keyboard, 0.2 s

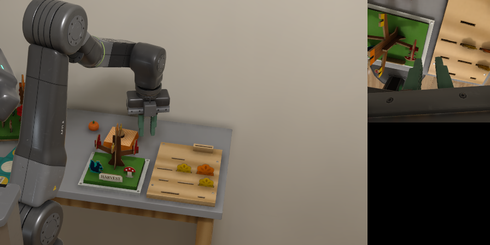R -43 965 1346, 0 100 0, 98 0 19, 20. Base. Camera 1102, 3 57 82, 100 -6 0

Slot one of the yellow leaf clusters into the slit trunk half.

> d38 f9 q18
